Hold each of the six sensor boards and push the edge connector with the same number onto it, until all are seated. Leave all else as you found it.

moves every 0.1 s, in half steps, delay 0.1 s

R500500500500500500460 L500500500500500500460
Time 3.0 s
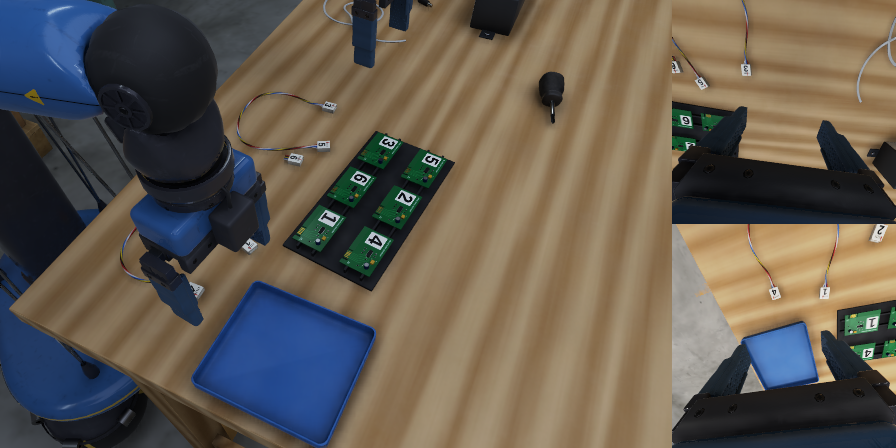C553 R473605315500600500552500586094e396540335 L517605411500600500552500586094e439547431

R501500504500500498460 L499500496500496500460
R501500510497498494460 L499500492500490502460
R504504518497496492500 L496502488499482504500
R507506521494496489500 L494504483497474506464
R508506527494496485460 L493508477497470508500
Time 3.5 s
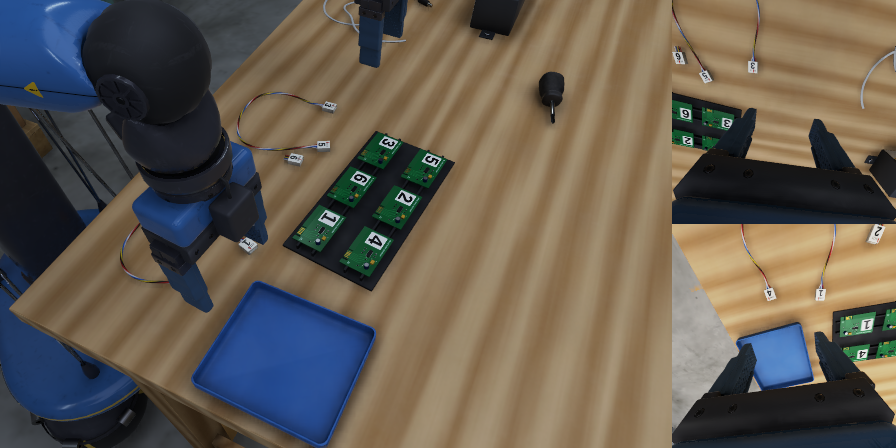C553 R474606318505600498550499587071e394541336 L516606409498600499542502591064e440546430

R507506535494496485460 L494508473499468508500
R510508541492494485473 L494508469499466508500
R512510545492494483500 L491510463497466508500
R513512551494494483500 L493510461497466508500
R512512555494494485500 L492510459497466508500
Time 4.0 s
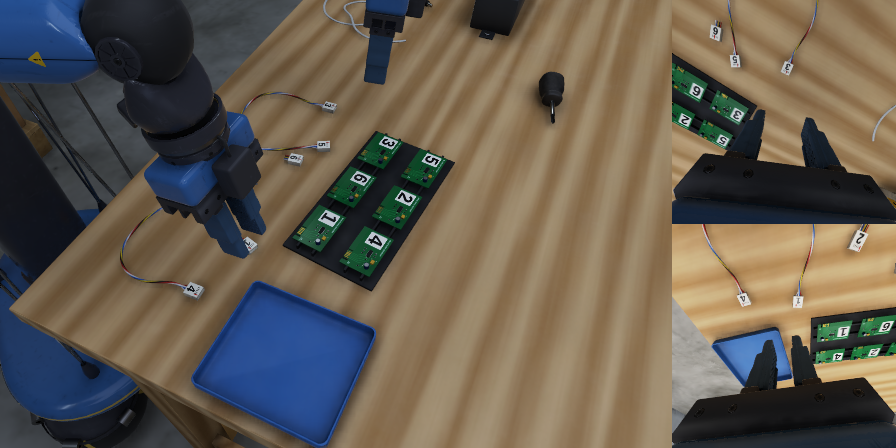C553 R477608328520598492546498589023e387546342 L514609400490599496511506599050e444544427

R512510555494496485500 L492512457497466508500
R512512555494496483500 L492512457497466508500
R512512555494494483500 L492512457499466506500
R512510555494494485500 L492512457499466506500
R512510557494494485500 L492510457497466508500
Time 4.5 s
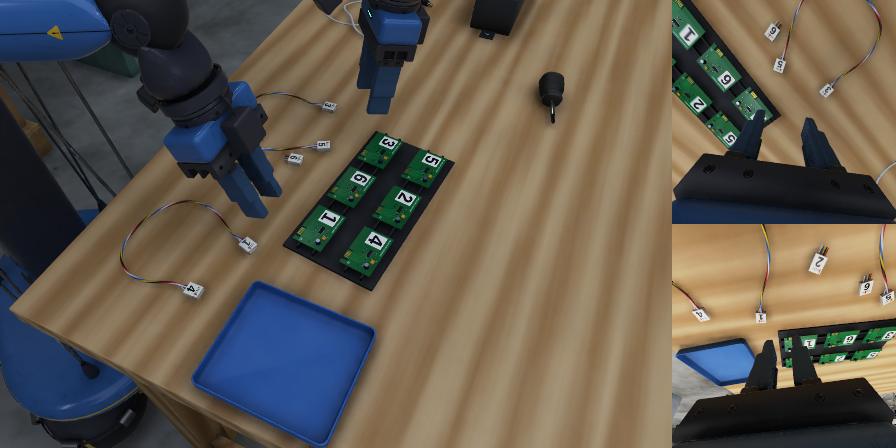C553 R480612344535593487541498591023e381549348 L512612388485598490478507597050e447542423

R512512557492494483500 L492512457497466508500
R512512555492494483500 L492512457497466508500
R512510555494494485500 L492510457497466508500
R511508551494494485500 L492510459497466506500
R510508547494494483500 L495510462497466506500
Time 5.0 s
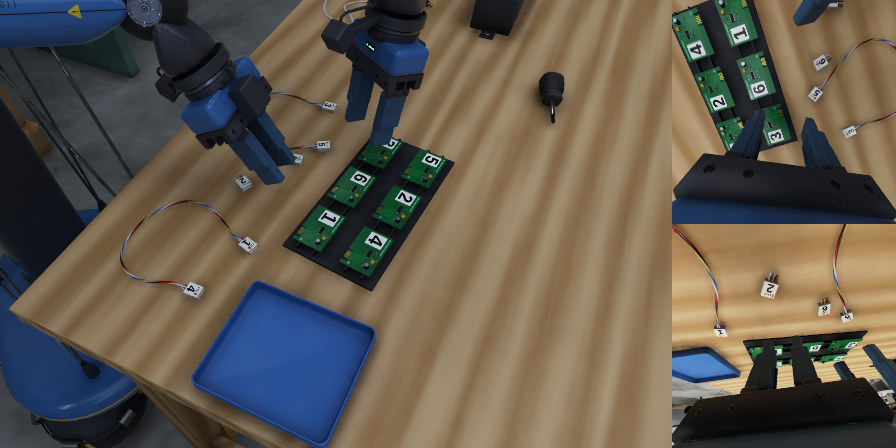C553 R484615361551584482535498594023e378549354 L510616375482597481444505582050e451539418

R508508543494494483500 L495508466497466508500
R507506537494496485500 L496506470497466508500
R508506531494496485500 L496506474497468508500
R510504527494494485500 L497506478497470508500
R505502522494496487500 L498504482499474506500
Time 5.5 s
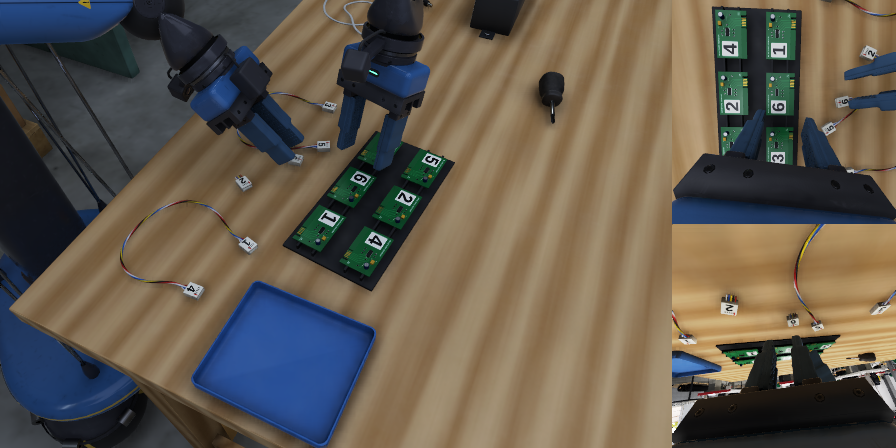C553 R486617370563575480531499595023e377549357 L509618367481595474422502563050e452537416

R502502516497496490500 L498502486499480504500
R501502510 L499500492498488502500
hold
hold
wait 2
R500498500e498508500 L500498500e496510501
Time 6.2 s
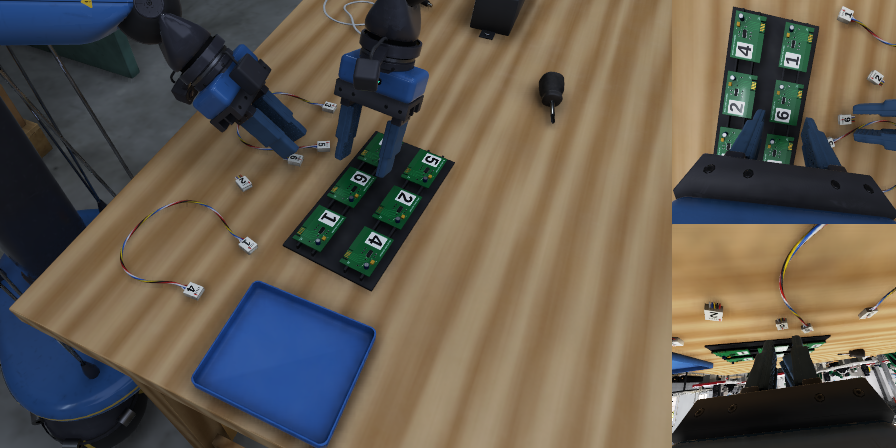C553 R487618373568571480528500596023e377549358 L509619365482594471415500552050e452537416

Re496516499 Le492520503
Re494522499 Le490526503
Re492526497 Le490530503
R500498500e492532497 Le490536503
Re492536497 Le490540503
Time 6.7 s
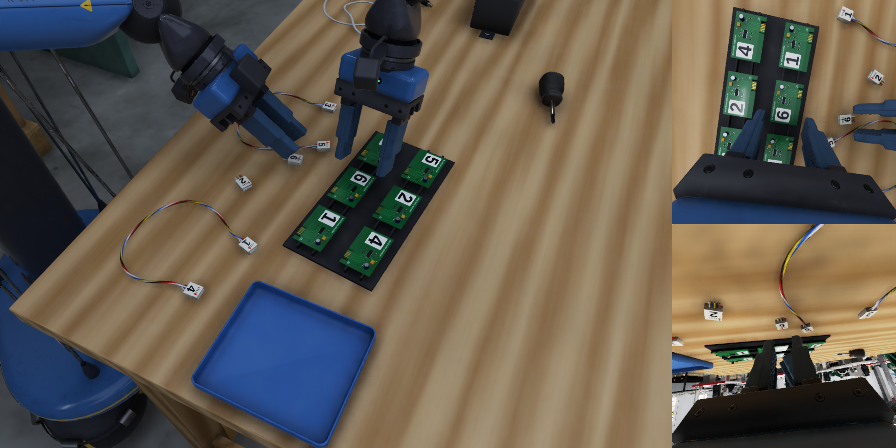C553 R487617373567571480528500596023e375556357 L509618365482594471415500552050e450545417

Re492540497 Le492542503
Re492542497 Le492544503
Re494542499 Le494544503
Re496542499 Le496544501
Re496542499 Le496544501
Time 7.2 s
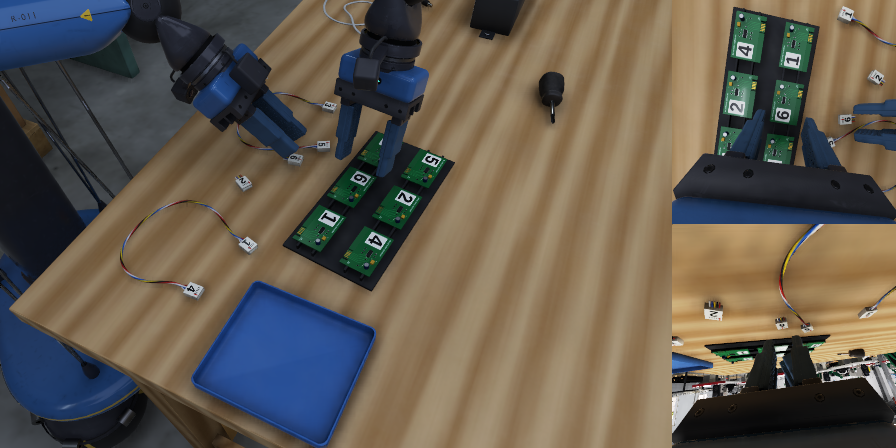C553 R487617373568571480528500596023e373567356 L509618365482594471415500552050e448557418

Re498540500 Le498542500
R500500500498500498500e498538500 Le500538500
Re500534500 Le500532500
Re500528500 Le500528498
R500500500e502524500 Le502524498
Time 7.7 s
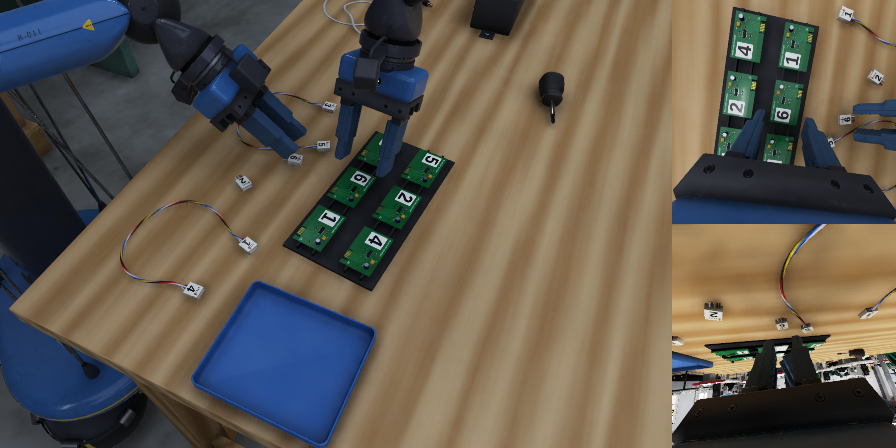C553 R487617373568571480528500596023e372576356 L509618365482594471415500552050e448566418

Re502518500 Le500518498
L500502500
Re502506500 Le500506500
hold
hold
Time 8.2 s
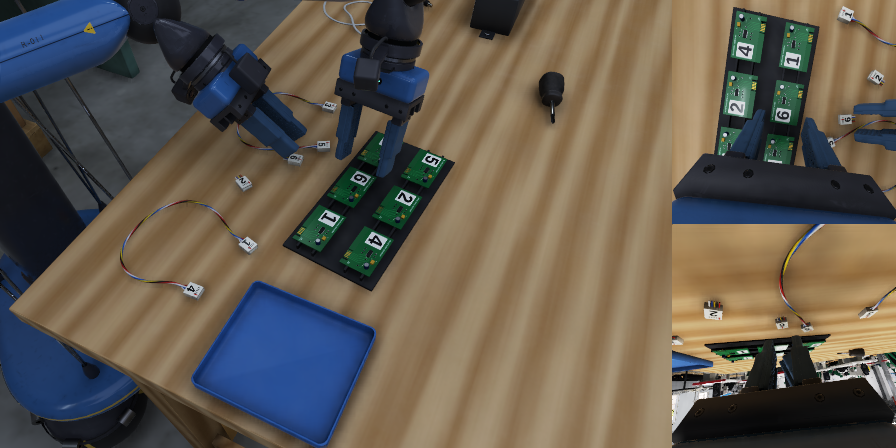C553 R487617373568570480528500596023e373580356 L509618365482594471415500552050e448570417

hold
hold
R500510502 L495506495
R501520504500502500500 L492512489
R498522502 L495516493
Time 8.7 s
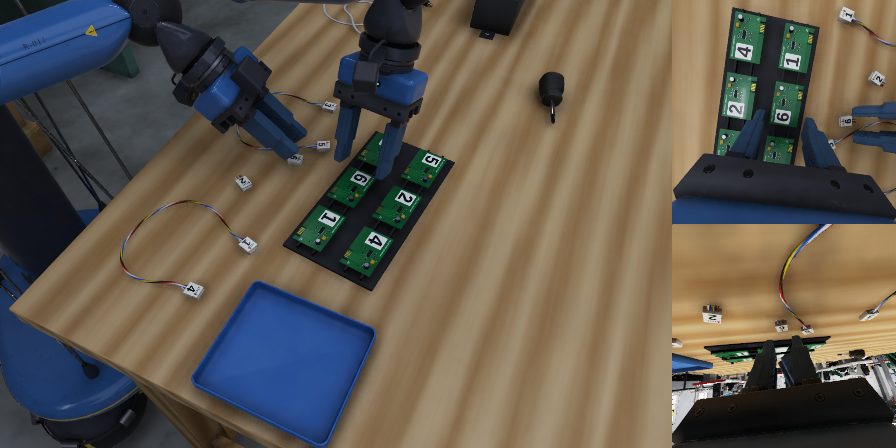C553 R487619373568571480529500596023e373581356 L508619364482594471415500552050e448570417

R500520500 L497518496
R500516500 L498516498
R500510500 L500510500
R498506500 L500504500
hold
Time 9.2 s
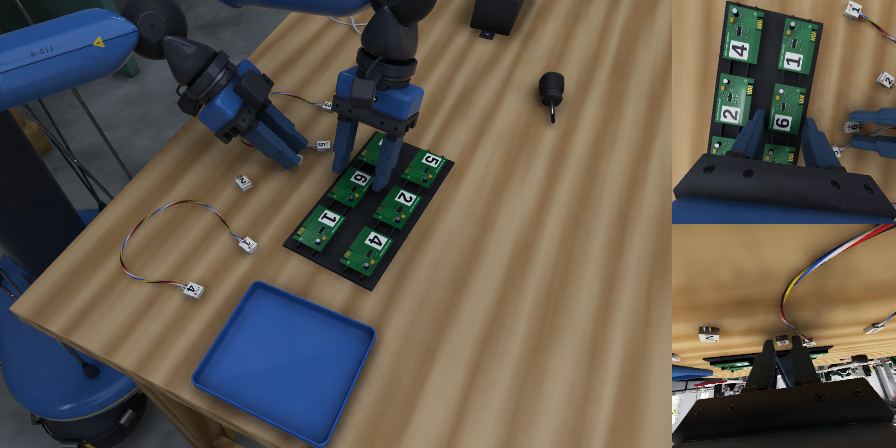C553 R487623373568571479529500596023e373580357 L508623363482594471415500552050e448570417

R500500500
R500500500500500500477 L500500500500500500460
L500500500500500500460
L500500500500500500460
R500498500 L500500500500500500460
L500500500500500500490
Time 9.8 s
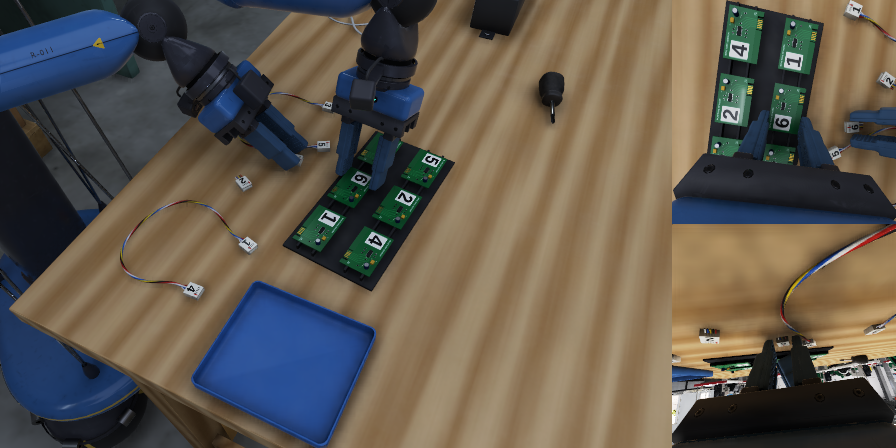C553 R487624373568571479529500596019e373581357 L508623363482594471415500552039e448570417

L500500500500500500490
L500500500500500500490
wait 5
R500490500500504500500
R500478498500506500500
R506472487500510500500
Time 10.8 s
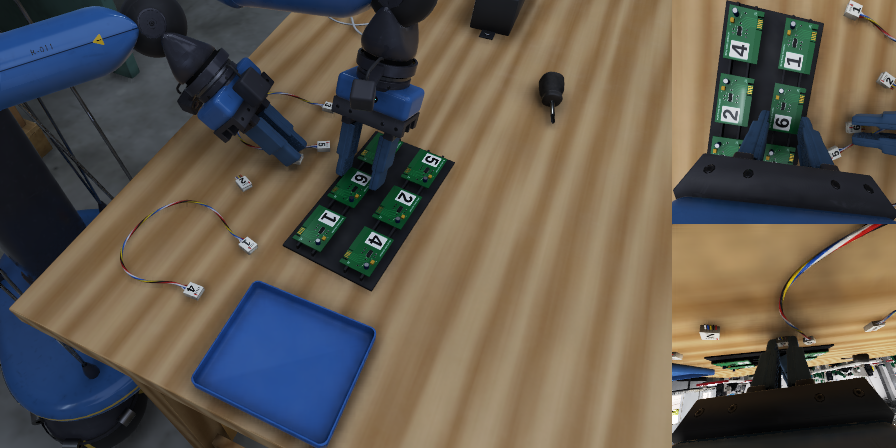C553 R487621373567570478531500595014e373580357 L508623363482594471415500552039e448570417

R515474474500514500500
R521486461500516500500
R526502452500518500500
R526512456500518500500
R524514466500516500500
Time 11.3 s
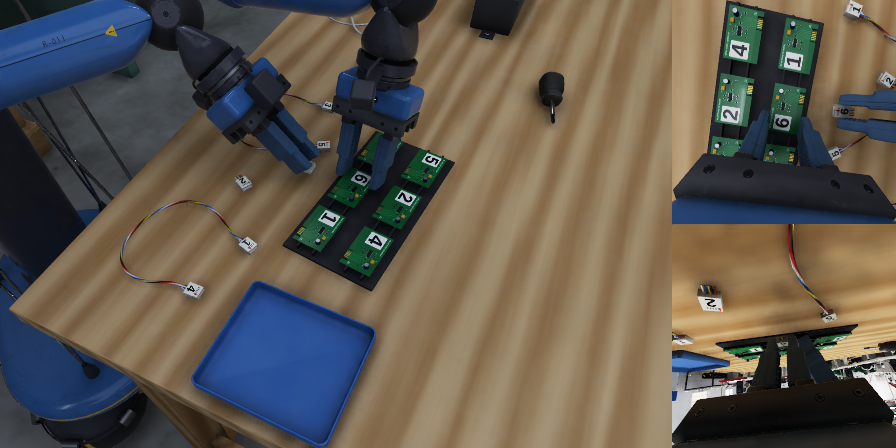C553 R493619363563571468546500589014e380578357 L508623363482594471415500552039e448570417

R519512477500512500500
R515508488500508500500
R509504495500506500500
R504502497
hold
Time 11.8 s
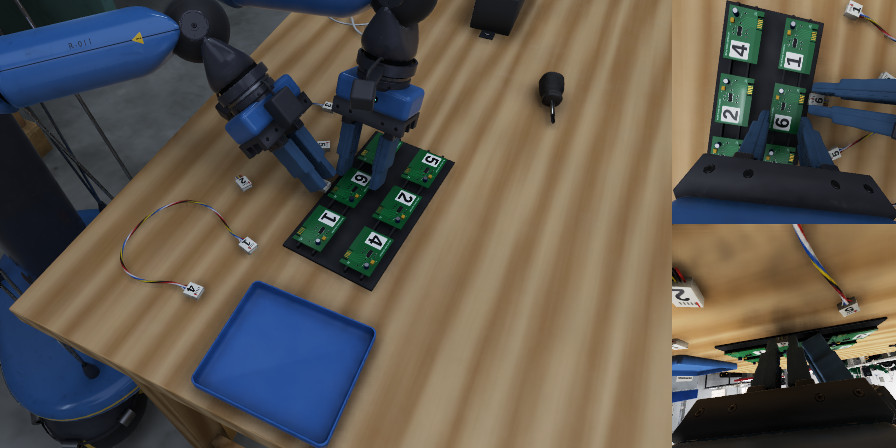C553 R497621359560571463552500585014e385576358 L508623363482594471415500552039e448570417

hold
R504498499
R506498499
R506498499 L498500500
R506500497
R507500495 L496500503502502500500
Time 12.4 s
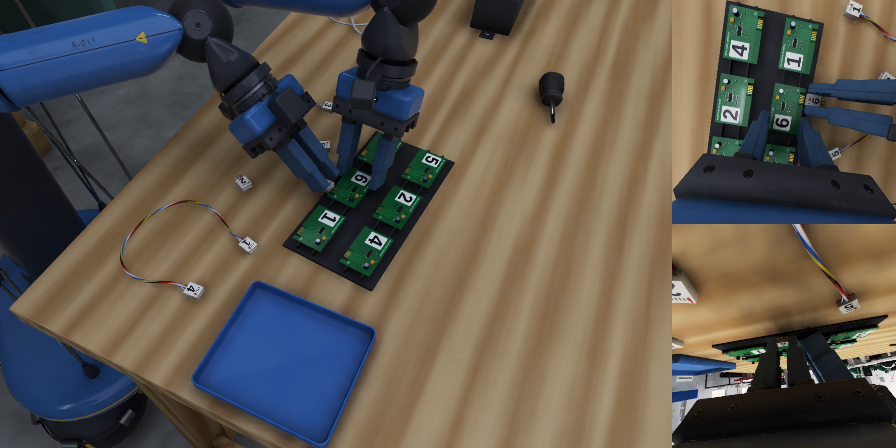C553 R498621359560571463552500585014e386576358 L508623363482594471415500552039e448570417

R511498494498500498500 L492502503502504502500
R509498495
L490500503501504504500
hold
hold
R509498493499500496500 L490502503503506504500
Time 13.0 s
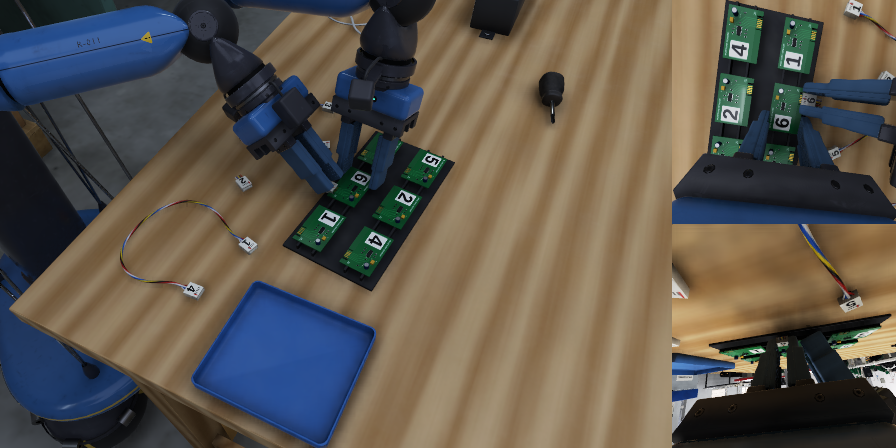C553 R499621359560571463552501585014e387575358 L508623363482594471415500552039e447570417

R513498492 L488502504503506506500
R515498490 L486502504503508506500
R515498490497500496500 L487502506
R513498492 L485502506
hold
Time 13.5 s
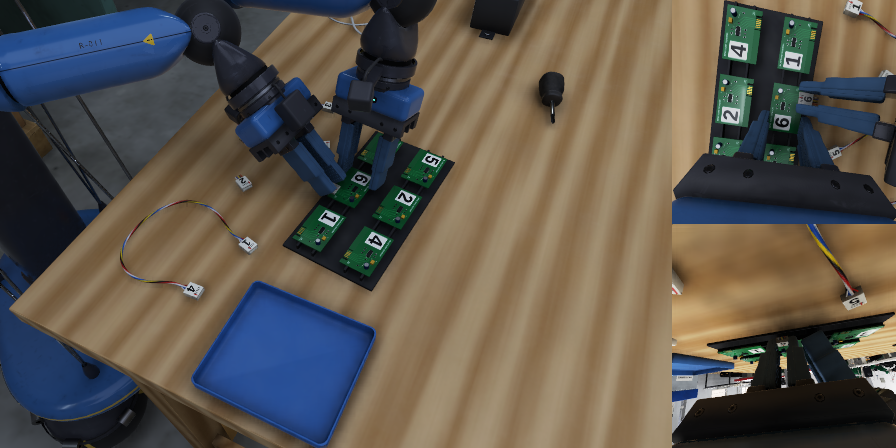C553 R500622358560571463552501585014e388575358 L508623363482594472415500553039e448570417

hold
R509496495 L488502504501504506500
R508496497500500498500 L492502501501502504500
R504496499 L498500500498498502500
R500496502502502498500 L500500500498496500500
R498498502 L502500500
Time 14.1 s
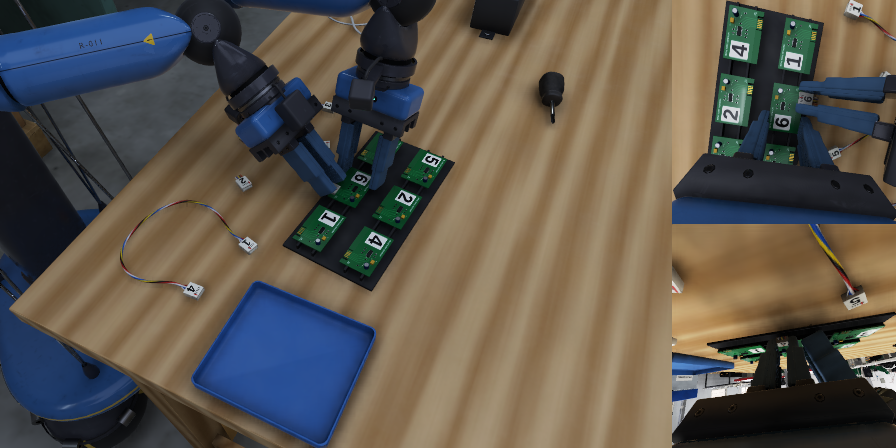C553 R500621358560571463552501585014e388575358 L508623363482594471415500552039e447570417

R498498502500500500500
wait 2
R498498502 L500500498
R500498502500500500510 L498500500500500500511
R500498502500500500506
hold
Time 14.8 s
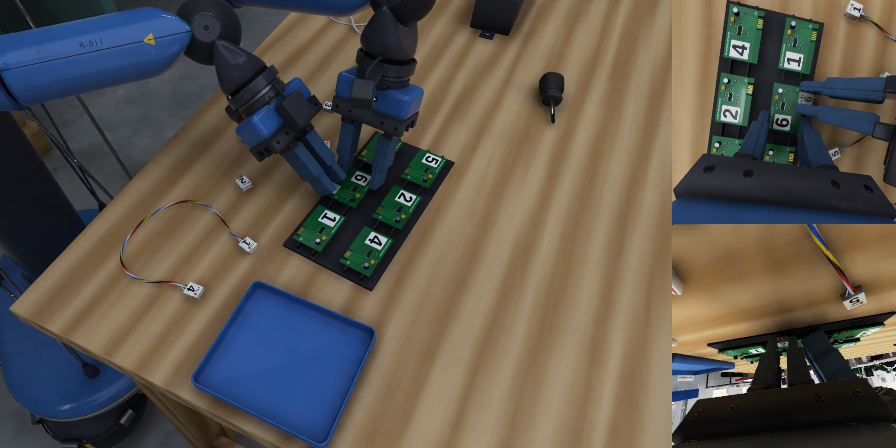C553 R500621358560571462553501585016e388575358 L508623363482594471415500552039e448570417

L500500498
hold
hold
hold
hold
R498492500 L504474501502500498500
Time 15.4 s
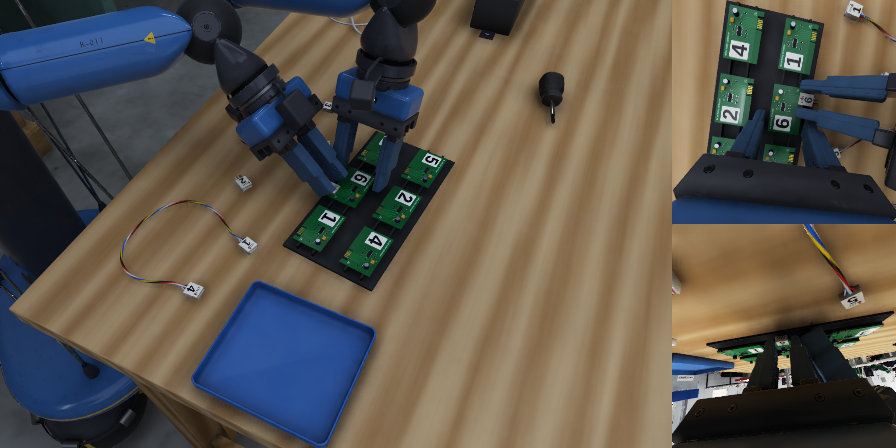C553 R500621358560571462553500585020e388575358 L508623363482594471415500552050e448570417

R498484500 L516452500504500497500
R496474501500502500500 L550462497506500497500
R490470499500506500503 L581486499508500497500
R474480502500510500500 L581498499507500495500
R458492504500514500500 L563500500507500495500
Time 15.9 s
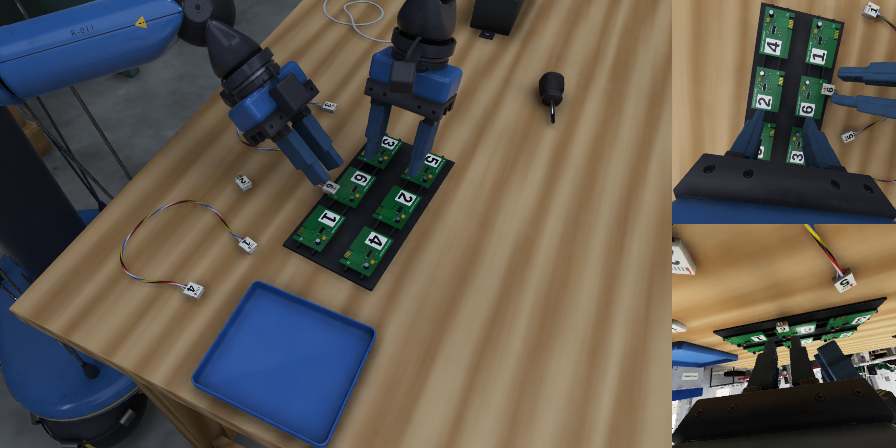C553 R498615358559571461556500583020e387575358 L521616363484596475415500552050e456563413

R448498507500516500500 L532500500
R445498508500516500500 L508498501
R445500508500514500500
R446502507500514500500 L500498500
R450504507500516500500
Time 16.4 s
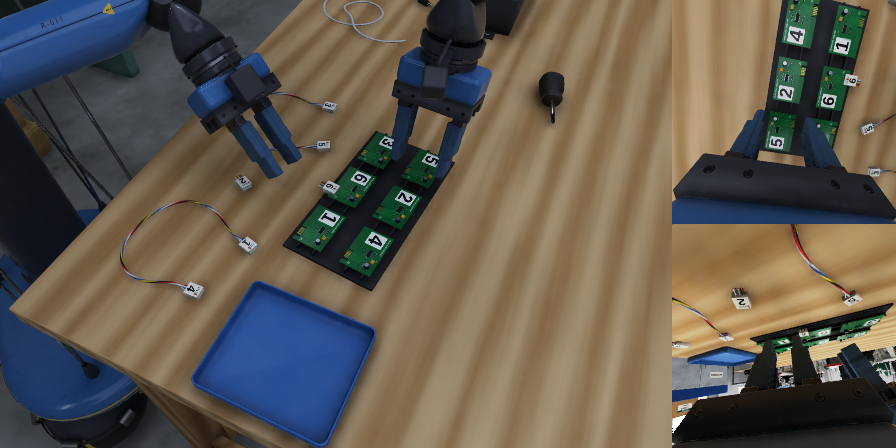C553 R483615360553571453566500575023e379578359 L527616363486596478415500552050e463557411

R454506504500516500500
R460506503500516500500 L500500500
R466508503498514500500
R476506503498510500500
R486504502500508500500
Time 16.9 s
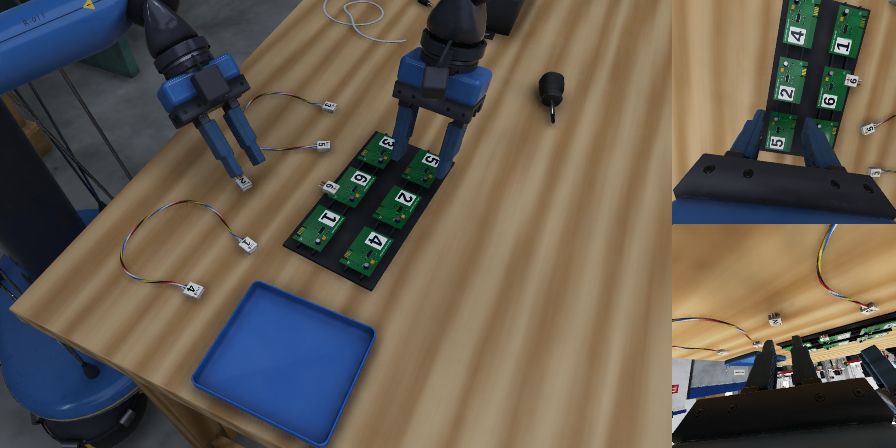C553 R472617361546570446576500565023e373580359 L527617363486596478414500552050e463557411

hold
hold
hold
R500508502502500502500
R500518502505502503500
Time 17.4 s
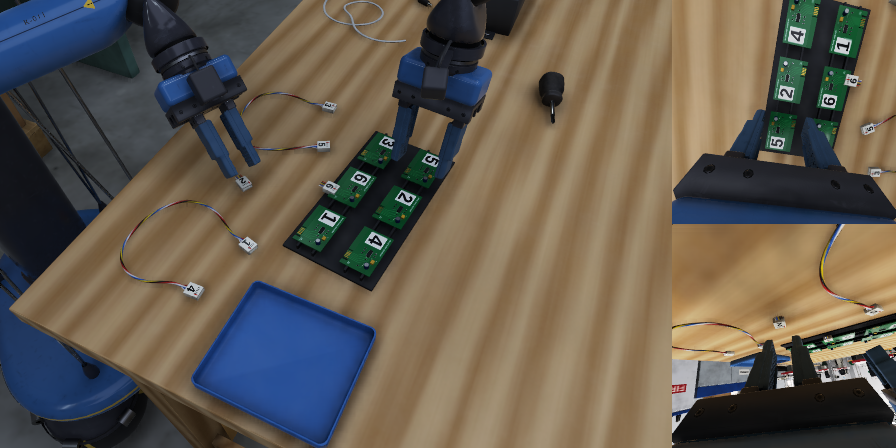C553 R471618361544571445578500563023e373580359 L527617363486596478414500552050e463557411

R500522502505502503500
R500520502
R500516500502502502500
R500512500
hold
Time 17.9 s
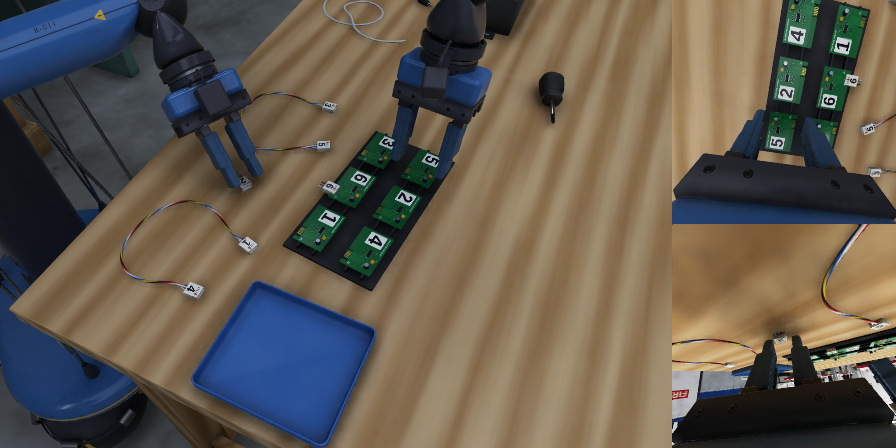C553 R471623362542573446579500561023e374580359 L527617363486596478414500552050e463557411

hold
R498500500500500500477
hold
R500500500
hold
hold
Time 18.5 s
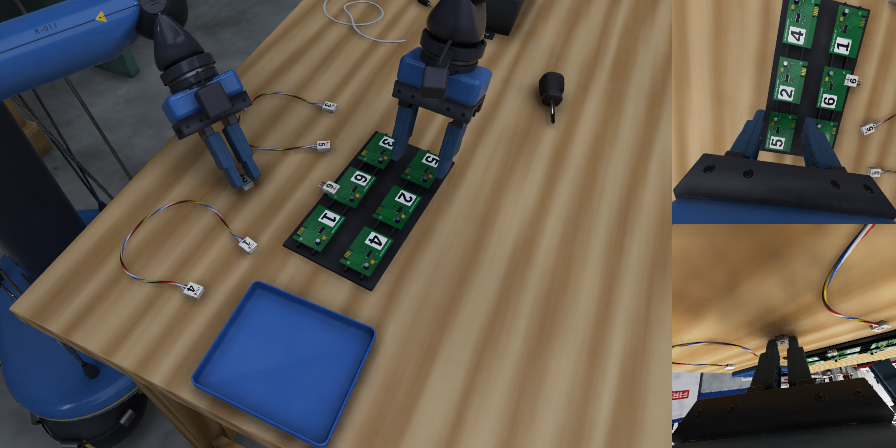C553 R471623362542573446579500561014e374580359 L527617363486596478414500552050e463557411

hold
R500486500500498500500
R502470500500496500500 L500500502
R514458496500490500500
R531456492500486500500 L503500504
R557472486500484500500 L502502502
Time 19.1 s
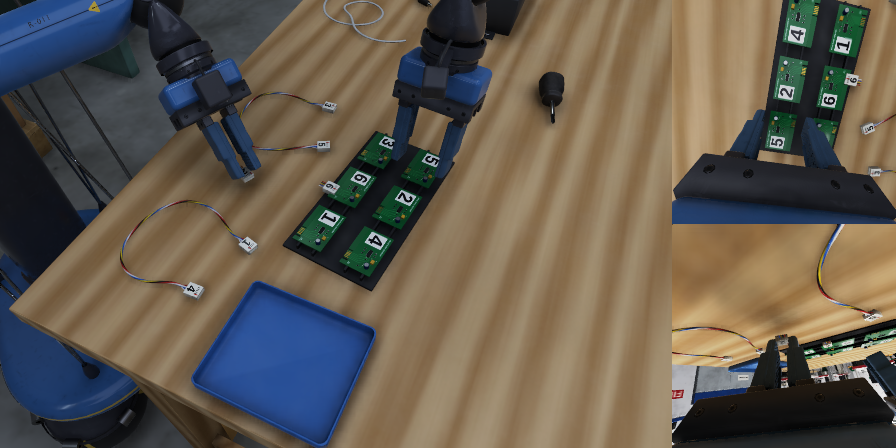C553 R472618361544574448577500564014e374580359 L527617363486596478414500552050e463557411

R580492481500482500500
R592502479500482500500 L500502498
R592502479500482500500 L497504496
R584502480500480500500 L493504491
R574504482502480498500 L490504487
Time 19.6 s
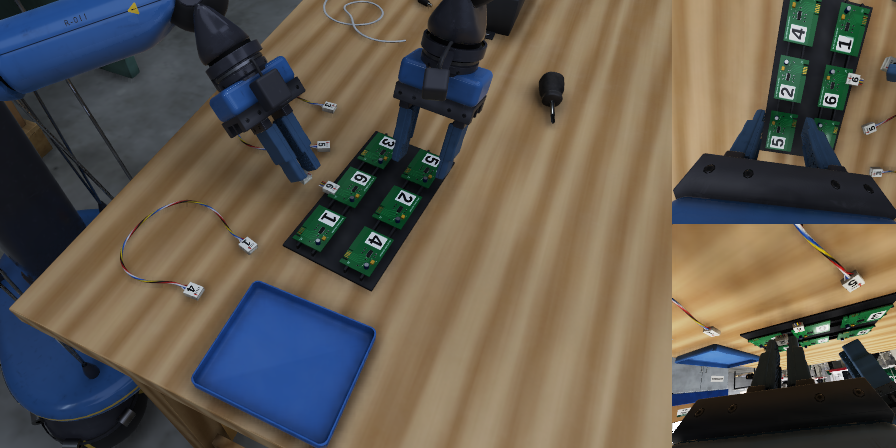C553 R496615356552574457564501577014e390573359 L527618363486596478414500552050e463557411

R562508481502482498500 L488504484
R548510485500482500500 L487504482
R535510487500486500500 L489502481
R523510489500492500500 L490502483
R511506494 L492500489
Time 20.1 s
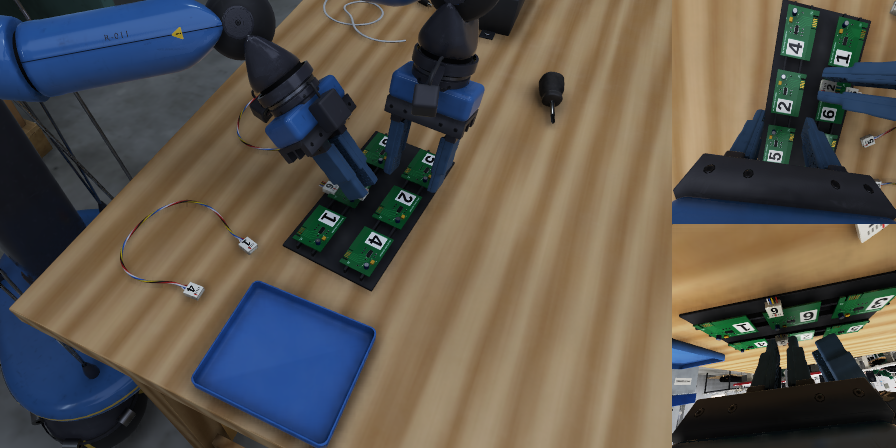C553 R510617352558574465552500585014e398569357 L524619358486596478415500552050e462557409

R506500497 L495500493
R502500500
L498500498
hold
hold
L495504495
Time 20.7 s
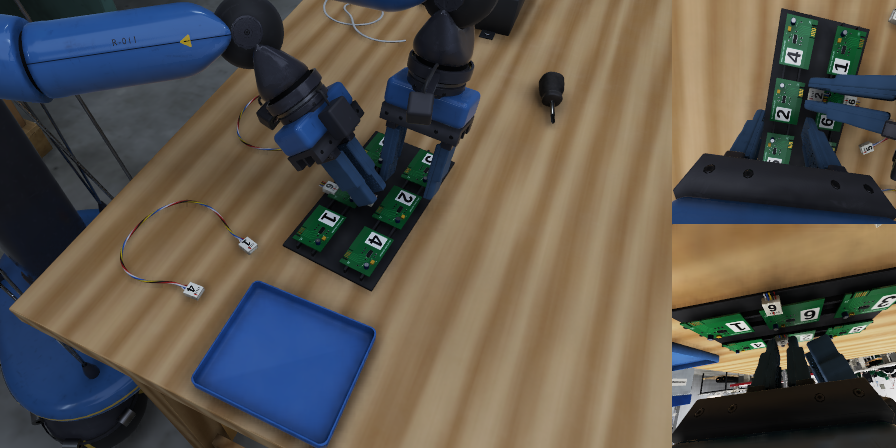C553 R512618351558574466551500586014e399568357 L523619356486596478414500552050e461557408

L493510491
L495516493
L497518496
L500516498
L500510500
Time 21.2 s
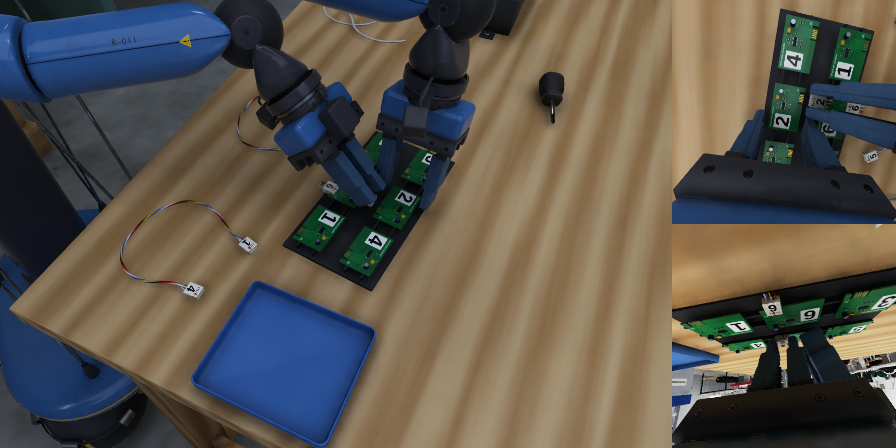C553 R512618351558574466551500586014e399568357 L522623355486596478414500552050e461556407

hold
hold
L500500500500500500460
L500500500500500500460
L500498500500500500460
hold
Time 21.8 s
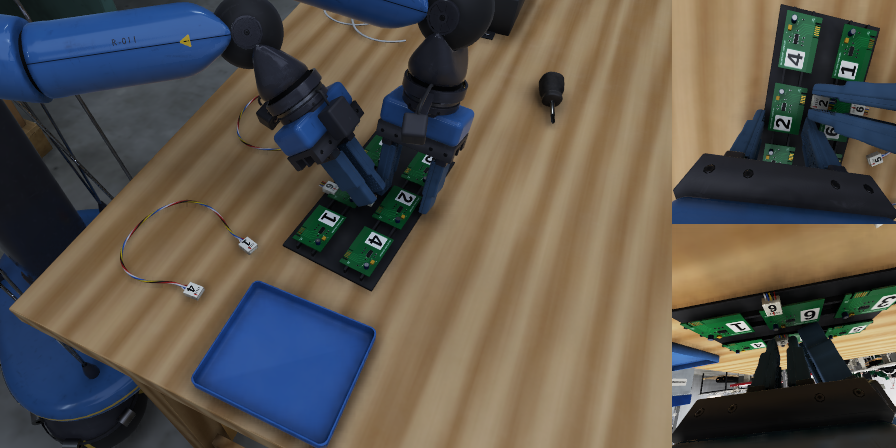C553 R512618351558574466551500586014e399568357 L522624354486596478415500552050e461556407

hold
L500500500500500500460
L500498500
L500494500
L498488500
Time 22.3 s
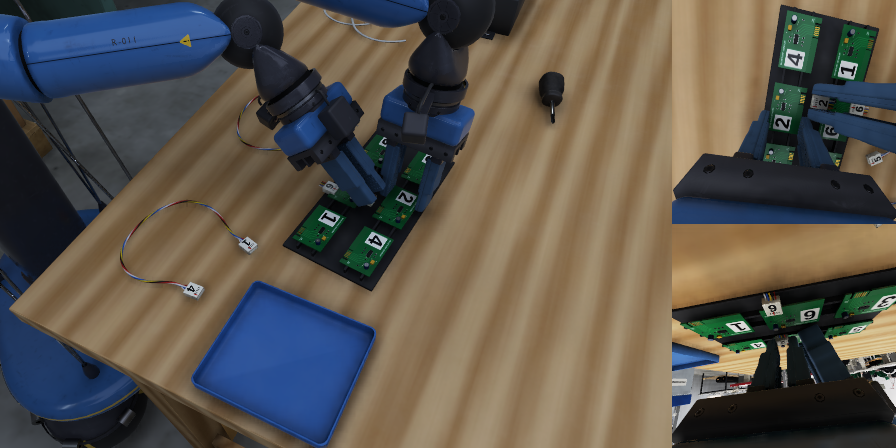C553 R512618351558574466551500586014e399568357 L522623355486596478415500552039e461556407

L498486500
L500486500
hold
L500496500
hold
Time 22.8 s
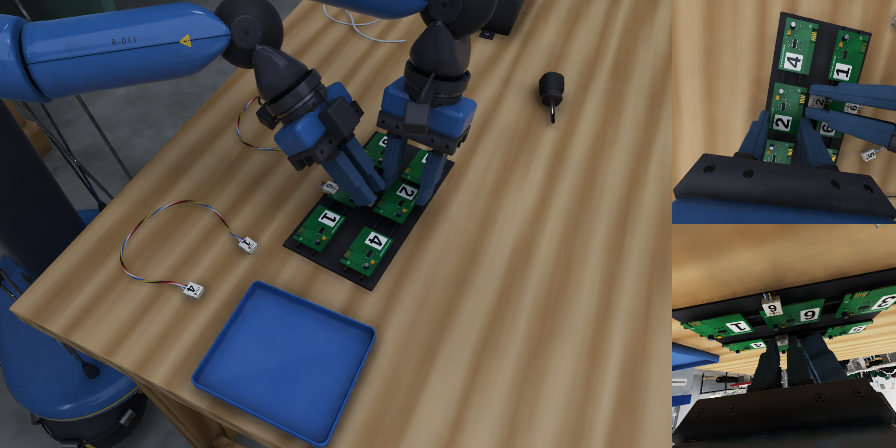C553 R512618351558574466551500586014e399568357 L522621354486596478415500552039e461557407

hold
R502498498
R506498497
R508498497
R505500495 L498500500
R507500495500500498500 L496500503502502500500
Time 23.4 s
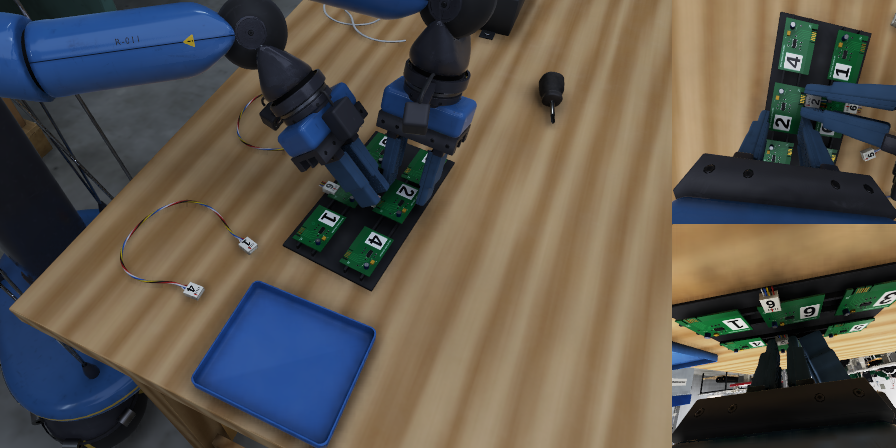C553 R513618350558574465551501586014e400568356 L522621354486596477414500552039e461557407

R509498495 L492500503502506502500
R507496495 L490500503
R507498495
L490502503
hold
hold
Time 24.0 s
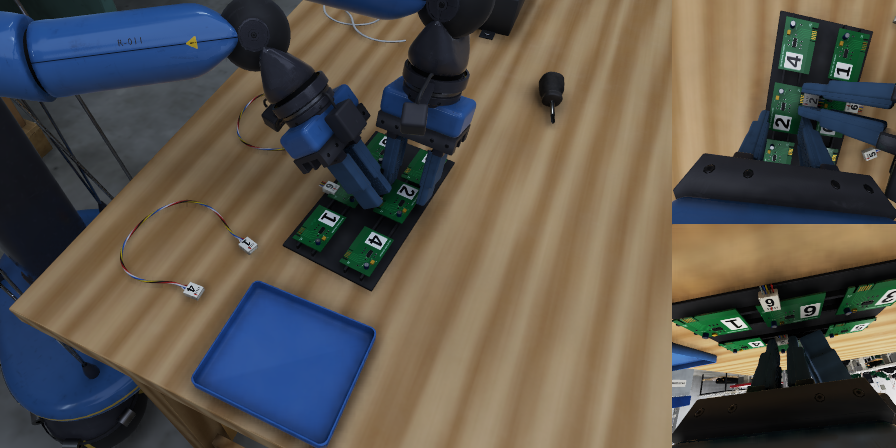C553 R513618350558574466551500586014e401567356 L522621355487597478415501552039e461557407

R511496492497500496500 L488500504503506506500
R515496490 L486500504
R517496490 L483502506503508508500
R517498490497500494500
hold
hold
